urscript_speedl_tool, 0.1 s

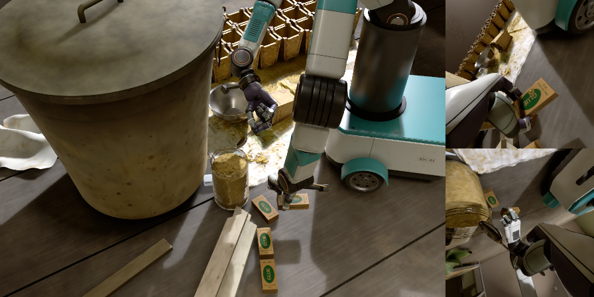R 54 921 950, -19 2 -98, 77 62 -14, 0, tips 15 41 121, 23 53 121, 6 55 123, -8 29 64, -17 31 56. L 131 1119 843, -13 98 -12, 4 -12 -99, 36, tips 15 -19 122, 24 -71 123, 6 -71 122, -8 -28 65, -16 -31 57. Camera 1204, -3 72 69, 100 4 0

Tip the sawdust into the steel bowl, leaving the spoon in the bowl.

speedl(in_tool([-0.011, 0.061, -0.134, -0.39, 0.01, -0.61]), a=5) # right
rq_move(255) # right
set_thumb([0.000, 0.000, 0.000]) # right
set_index([0.000, 0.000, 0.000]) # right
set_middle([0.000, 0.000, 0.000]) # right
set_ring([0.000, 0.000, 0.000]) # right
set_little([0.000, 0.000, 0.000]) # right
speedl(in_tool([0.000, 0.000, 0.000, 0.00, 0.00, 0.00]), a=5) # left
rq_move(195) # left
set_thumb([0.000, 0.000, 0.000]) # left
set_index([0.000, 0.000, 0.000]) # left
set_middle([0.000, 0.000, 0.000]) # left
set_ring([0.000, 0.000, 0.000]) # left
set_little([0.000, 0.000, 0.000]) # left
